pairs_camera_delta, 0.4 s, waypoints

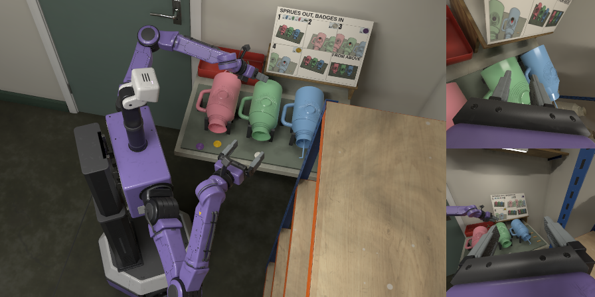R 81 7 1538, 57 -64 52, 81 38 -44, 94. L 169 -311 2055, 73 22 65, 56 35 -75, 40. Base. Camera 1777, 4 -54 -84

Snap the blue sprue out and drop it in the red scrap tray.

R: position x=+0 y=+0 z=+0 | L: position x=+59 y=+134 z=-79 rotation rx=-14.7 ry=-2.3 rz=-9.5 | base forward=+0 left=+0 turn_left=+0.0
